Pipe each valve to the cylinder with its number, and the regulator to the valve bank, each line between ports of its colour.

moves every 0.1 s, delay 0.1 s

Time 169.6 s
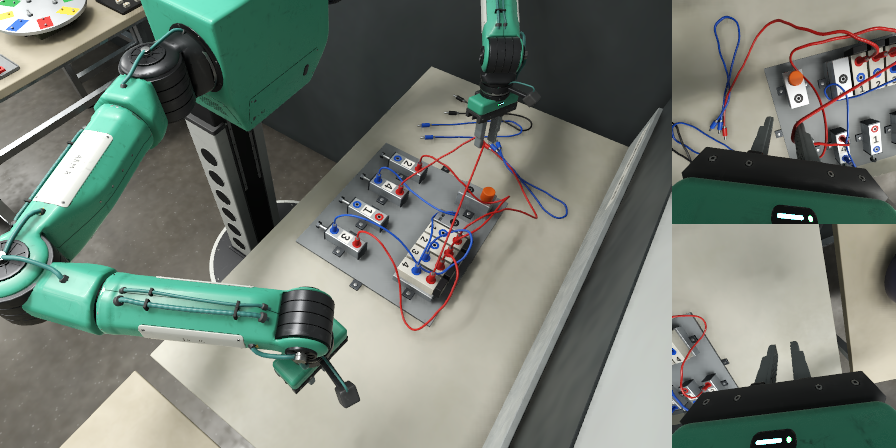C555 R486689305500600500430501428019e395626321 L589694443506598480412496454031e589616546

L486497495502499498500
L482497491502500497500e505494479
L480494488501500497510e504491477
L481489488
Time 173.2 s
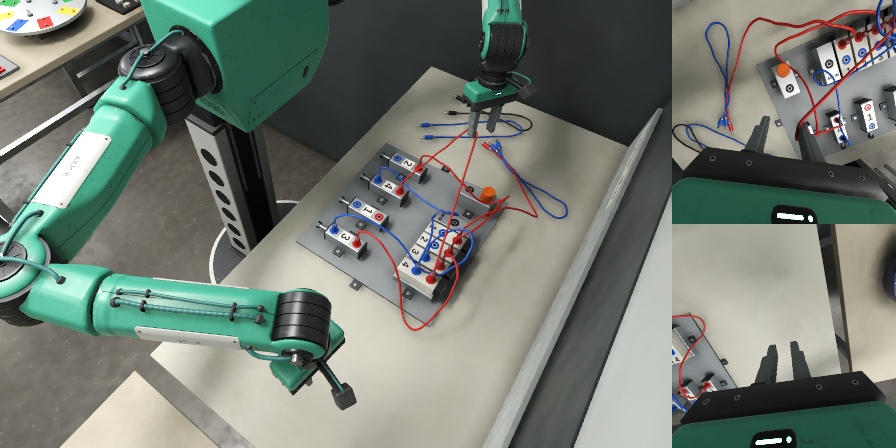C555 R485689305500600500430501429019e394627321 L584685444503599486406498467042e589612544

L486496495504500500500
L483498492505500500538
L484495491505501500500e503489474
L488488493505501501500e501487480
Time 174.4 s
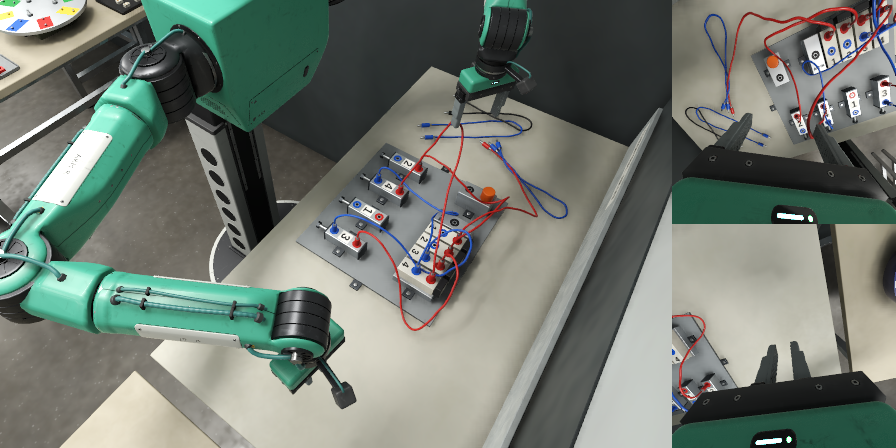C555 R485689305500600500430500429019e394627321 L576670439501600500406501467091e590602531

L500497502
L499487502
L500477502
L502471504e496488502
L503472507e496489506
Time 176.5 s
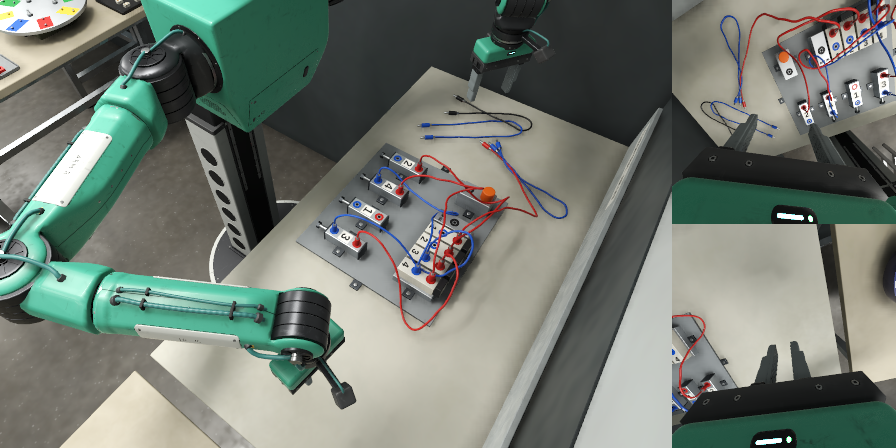C555 R485689305500600500430501429019e394627321 L582659447500600501405500469070e587601540

L530533534500508500500e496520527
L532535536500509500486e494518528
L532536537500509500500e493519527
L531536536500508500490e493518523
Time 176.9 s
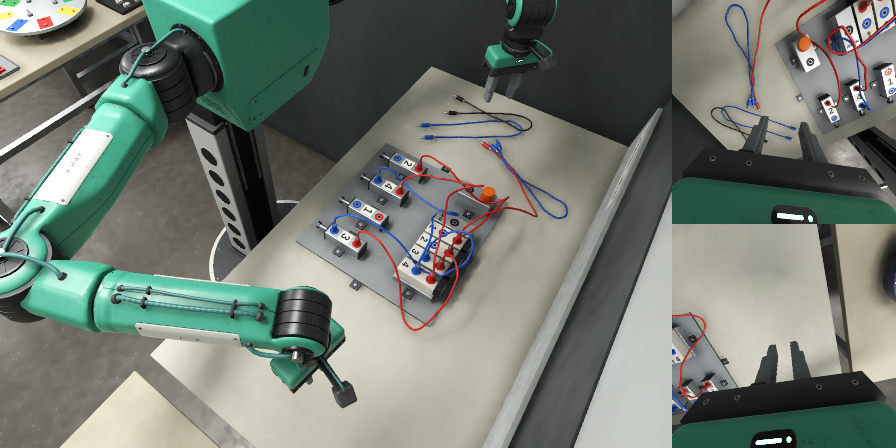C555 R485688305500600500430500429019e394627321 L595673460500600501402500481041e585609553

L528538533500507500500
L525539529500507500495
L521541525500506499500
L517541521500504499497
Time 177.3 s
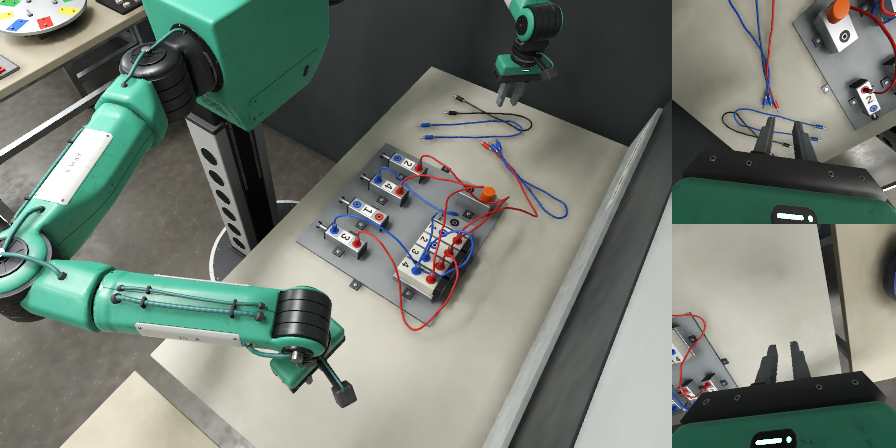C555 R485688306500600500430500429019e394627321 L608690474499600501400499492026e583617562

L513542517500503499500
L511542516500502500497e502509497
L510542515500502500500
L510539514499502499500
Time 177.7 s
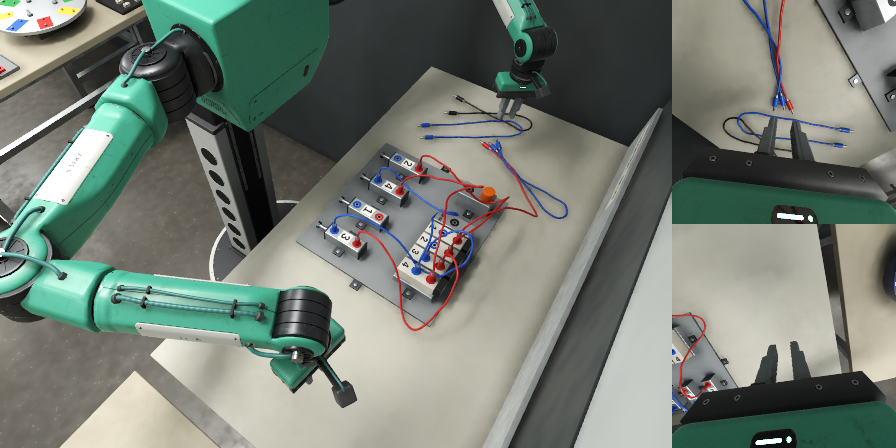C555 R485689305500600500430500429019e394627321 L614709482499600501400499497020e582623564

L507532512500502499500
L505522509
L503511504
L500503501
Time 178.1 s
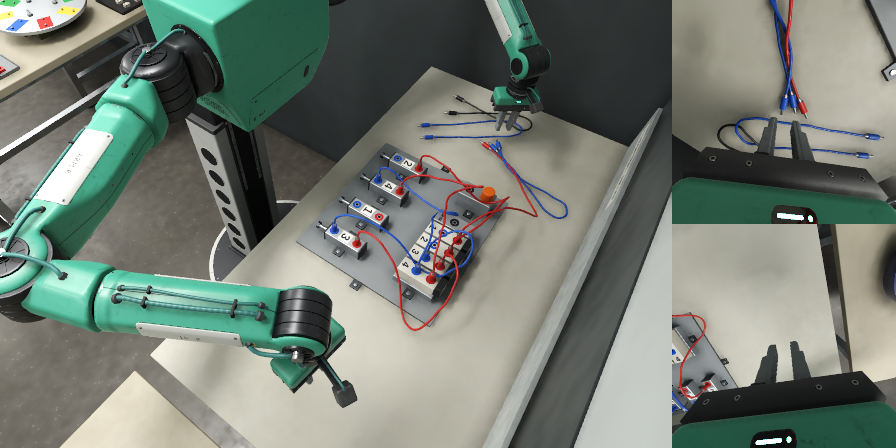C555 R486688306500600500430500429019e394627321 L618723487500600501400500500020e583627563

hold
hold
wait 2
L500498500
hold
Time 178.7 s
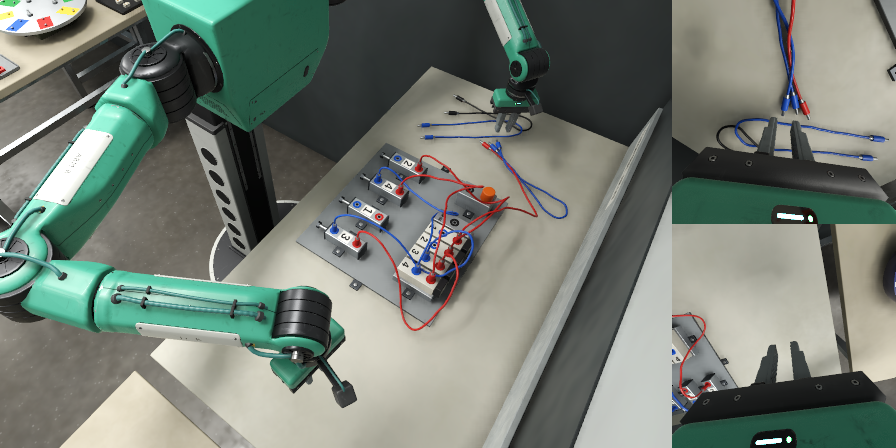C555 R485688305500600500430500429019e394627321 L618724487500600501400500500020e583627562

hold
hold
L499509503499502500497
L499519505499503500496
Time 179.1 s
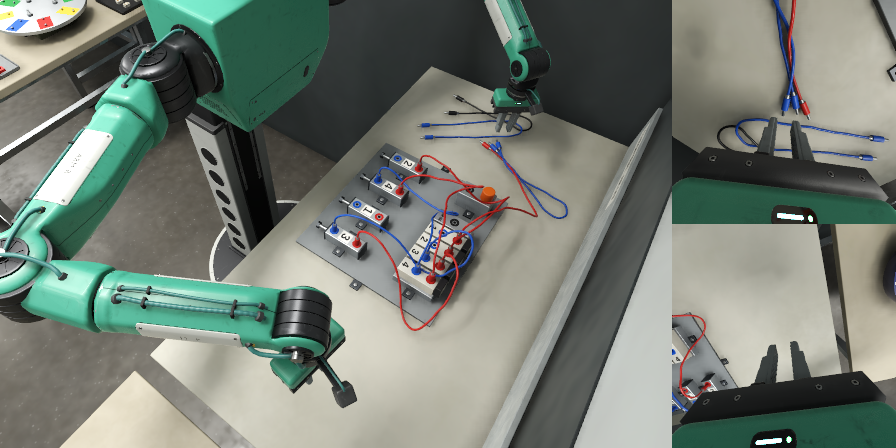C555 R485688305500600500430500429019e394627321 L619724487500600501400500500020e583627562

L499525505500503500500
L499523503e505505490
L499520502500501500500
L500516501
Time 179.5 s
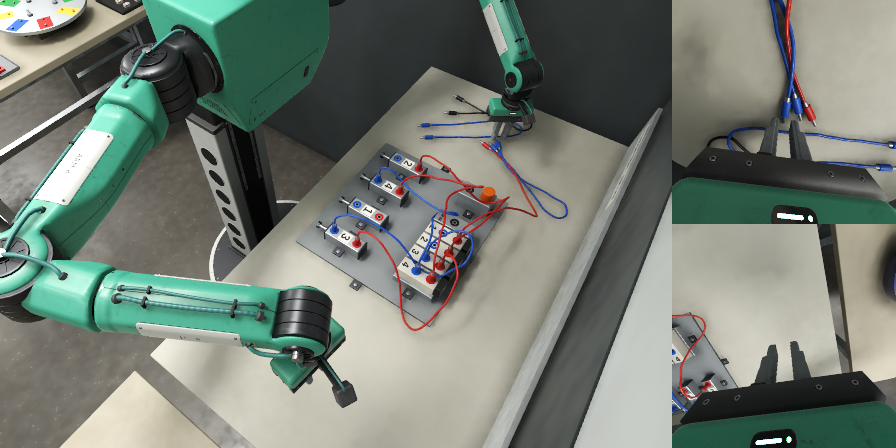C555 R485689306500600500430500429019e394627321 L619735488500600500400500504016e584630560

L499509501
hold
hold
hold
L499500501500500500484
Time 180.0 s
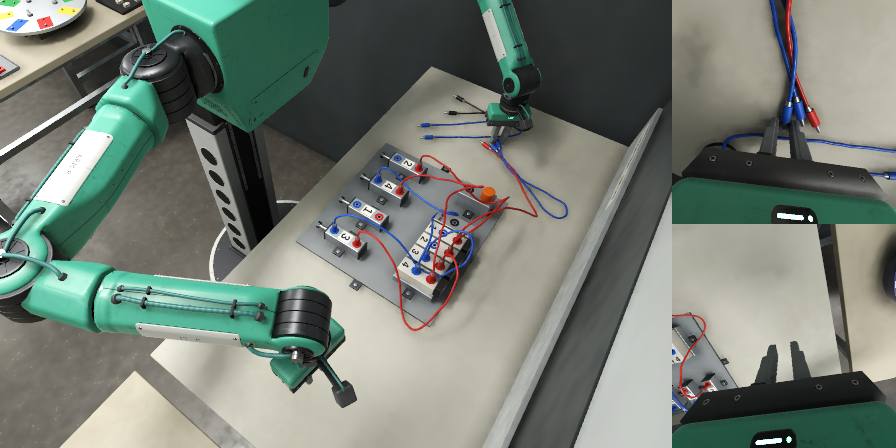C555 R485688305500600500430500429019e394628321 L619738488500600500400500504016e585632559

hold
hold
hold
hold
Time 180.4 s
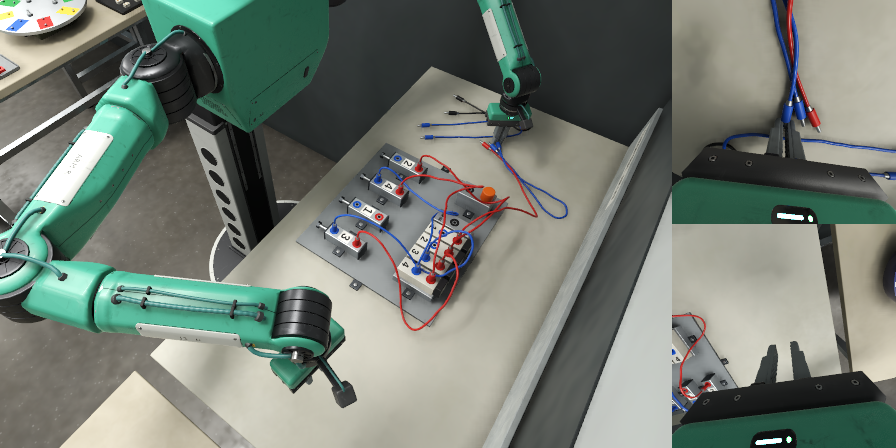C555 R485689305500600500430500429019e394628321 L619738488500600500400500504005e585632559

hold
L494490499500497500500
L489479497500493500500
L483473494500486500500
L478474493500480500500
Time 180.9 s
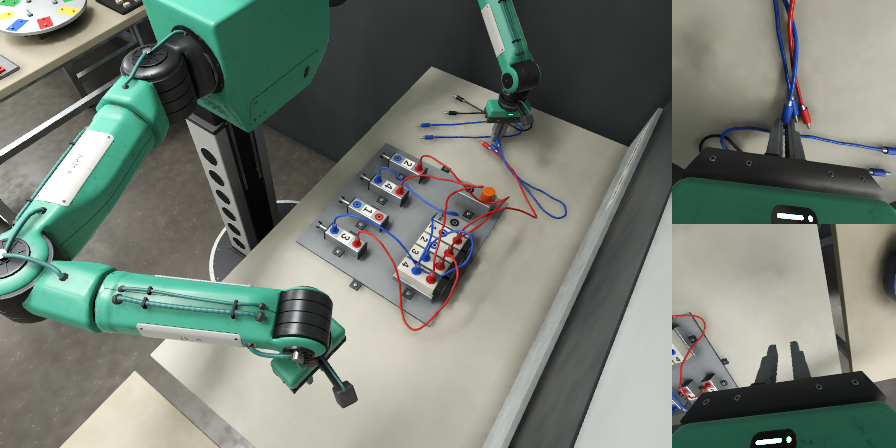C555 R486689305500600500430500429019e394628321 L617734488500600500400500499005e584630561

L475483492500476500500
L474492490500474500500e501495499
L474497490500473500500
L474499491500472501500
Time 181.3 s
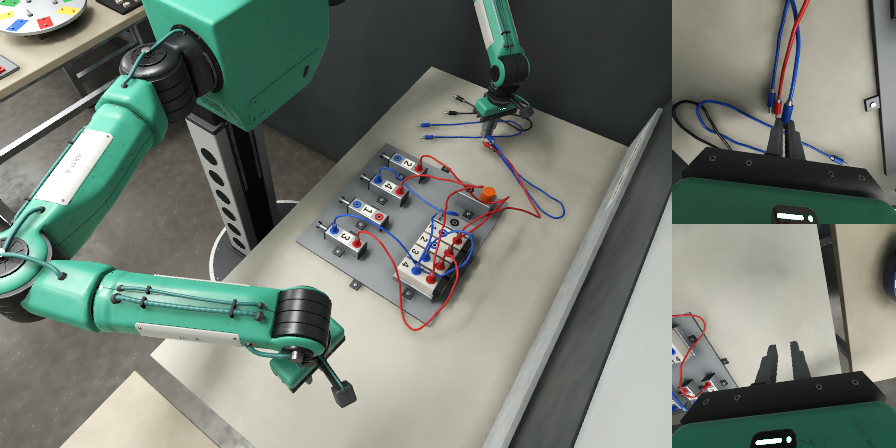C555 R485688305500600500430500429019e394627321 L605726483500600500408500461005e582628563

L473501492500472501500
L472501491500472500500
L472504490500473500500
L471509490500474500500
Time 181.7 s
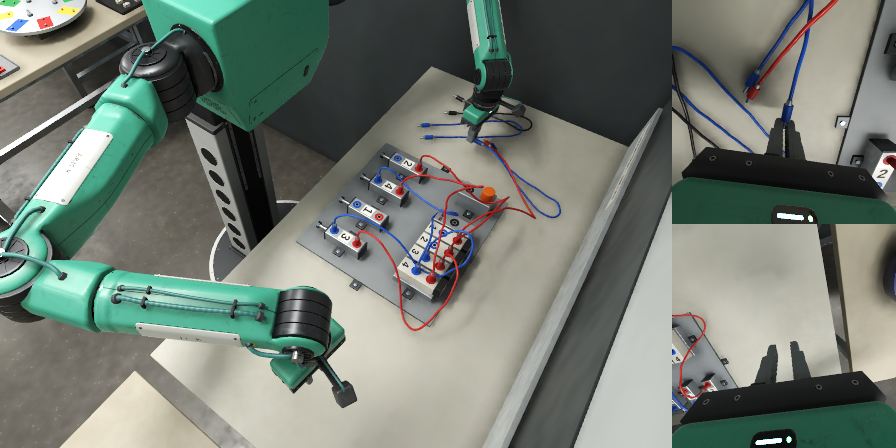C555 R485688306500600500430500429019e394627321 L594727480500600500431500427005e583629562

L473515491500479500500e506507487
L478518493499485500500e506507486
L483518494499489500500
L486515496500493500500
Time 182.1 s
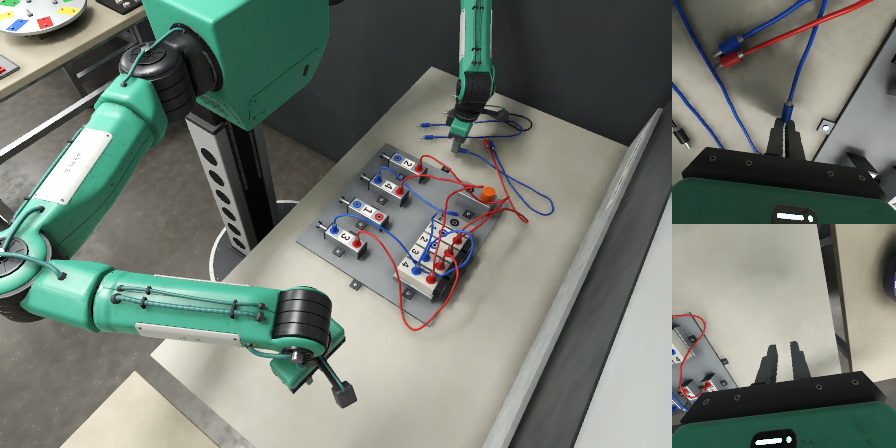C555 R485689305500600500430500429019e394627321 L583734476499600500454500411005e585632558

L492508498500497500500
hold
hold
hold
L499499501500500500511
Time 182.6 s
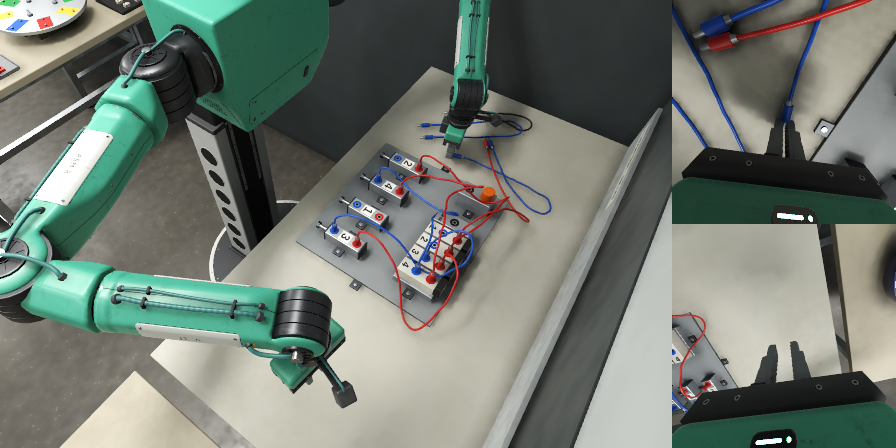C555 R485688305500600500430500429019e394627321 L581737475499600500458500409005e586634555

hold
hold
hold
hold
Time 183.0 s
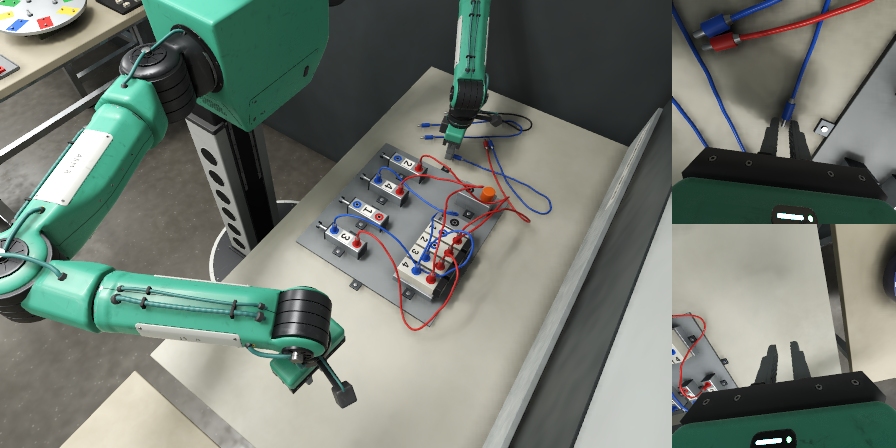C555 R485689305500600500430500429019e394627321 L581737475499600500458500409016e586634555

hold
L500490501
L502480502500501500500
L510477507500506500500
L520481512500513500500
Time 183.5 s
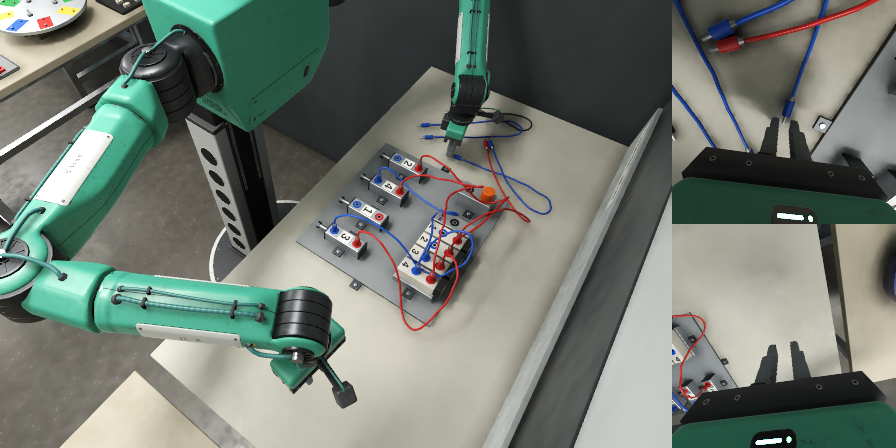C555 R485689305500600500430500429019e394627321 L581733475499600500458500409016e585633557

L530488518500519500500
L535494520500522500500e494493513
L537497521500523500500e495494510
L534497519500522500500e496496508
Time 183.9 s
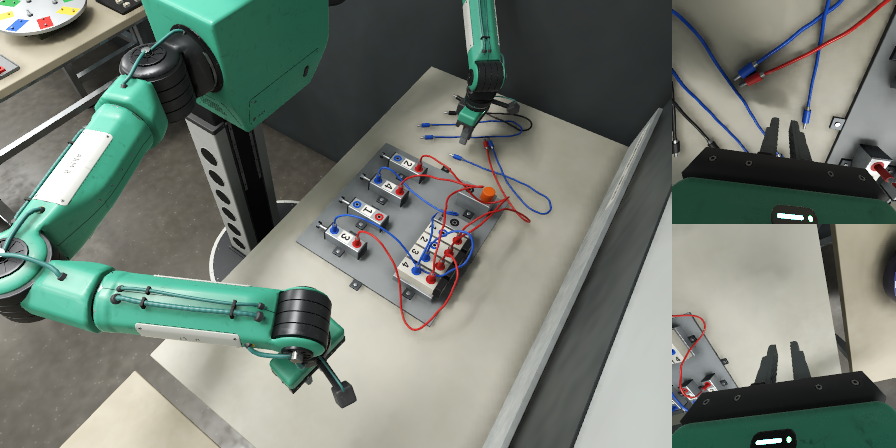C555 R485688305500600500430500429019e394627321 L593728482499600500436500423016e582629564

L527498517500518500500e497497506
L518498512500512499500
L510498506500506499500
L502499502
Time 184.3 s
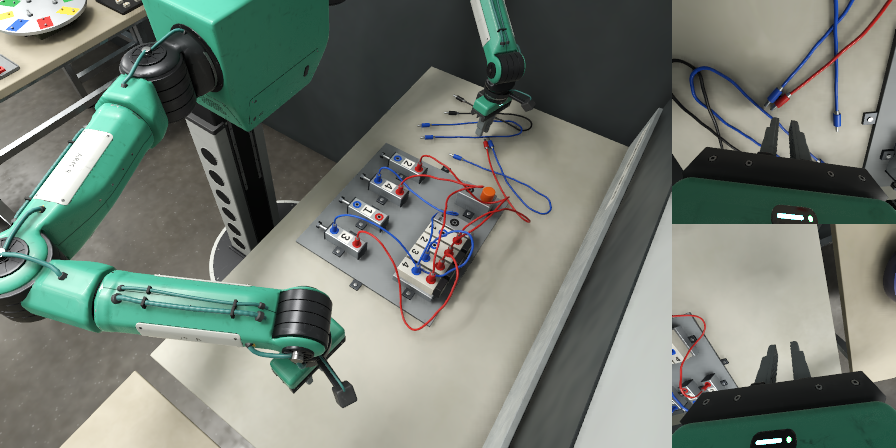C555 R485688306500600500430500429019e394627321 L605727488499600500419499442016e580628567

hold
hold
hold
hold
L501502495500509500500
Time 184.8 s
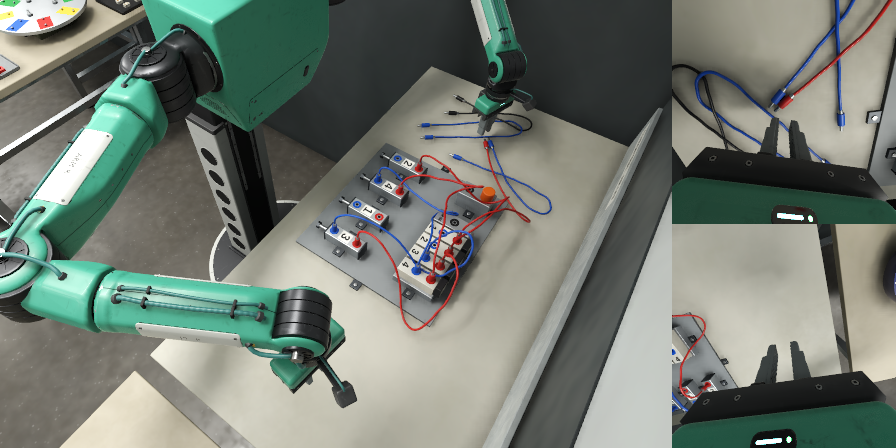C555 R485689305500600500430500429019e394627321 L606727489500600500418500443016e580628567

L502504488500518500500
L503505483500523500500
L503505480500525500500
L503505480500526500500e511499478
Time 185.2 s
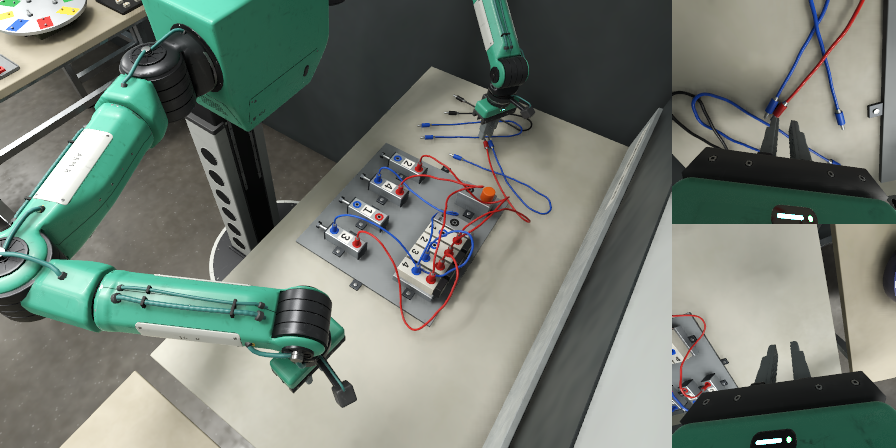C555 R485688305500600500430500429019e394627321 L607729484500600500407500462016e583629563

L502506481500526500500
L502509485500522500500
L501513489499517500500
L501515494499509500500
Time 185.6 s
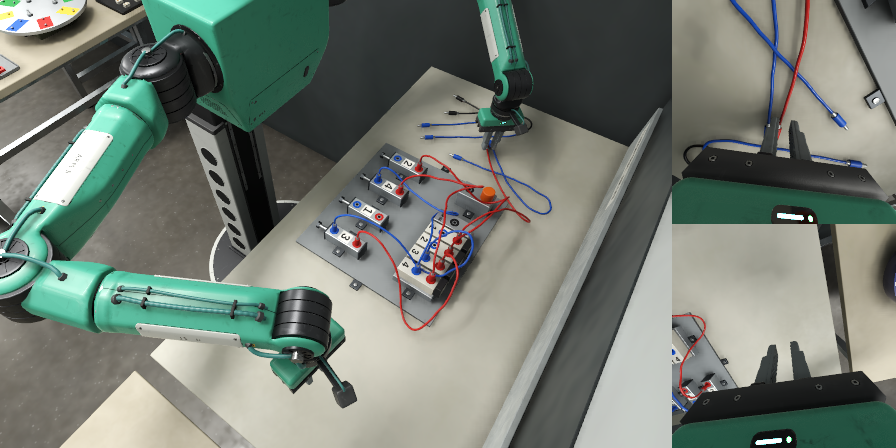C555 R485689305500600500430500429019e394627321 L608732476499600501400499498016e587630554

R499499501 L500514499500503499500
L499509501
hold
hold
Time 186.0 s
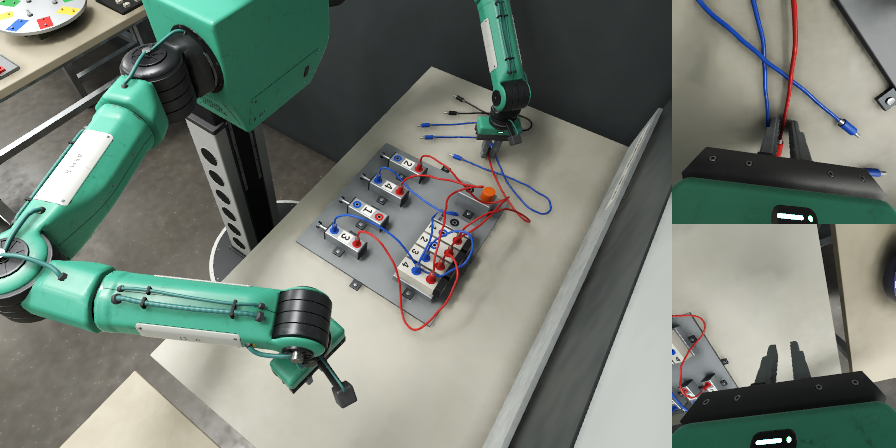C555 R485688305500600500430500429019e394627321 L608738474500600501400500507015e588632550

L500500501500500500484
hold
hold
hold
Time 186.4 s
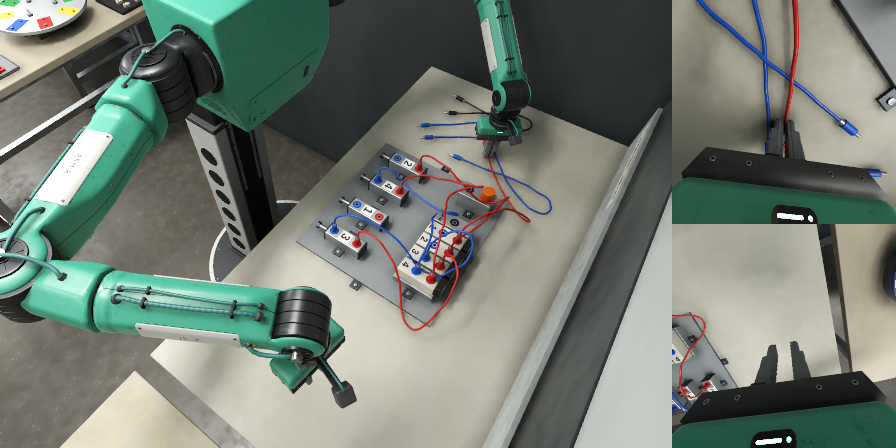C555 R485689305500600500430500429019e394627321 L609738474500600501400500507004e588632550

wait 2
L497493500500491500500
L495487500500482500500e499493504
L495487501500476500500e499495503
L494492501500473500500e499498503
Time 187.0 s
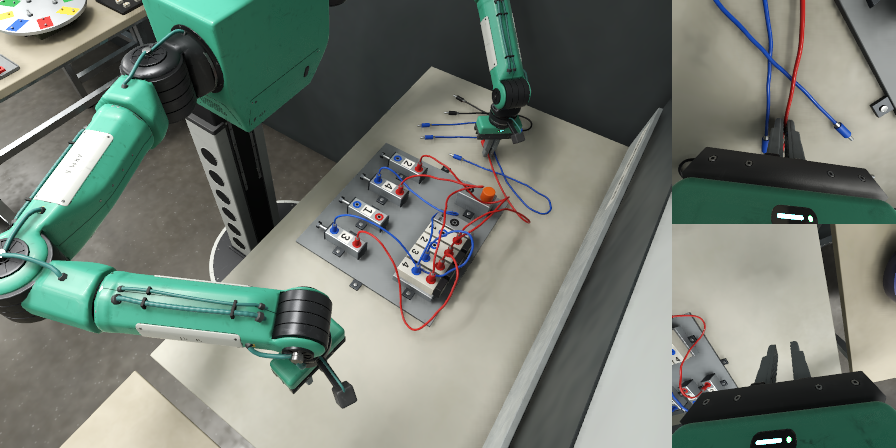C555 R485689305500600500430500429019e394627321 L608735474500600501400500494004e588631551

L494497501500472500500
L495499501500471500500
L495501501500471500500e500502500
L494503501500472500500e501502497
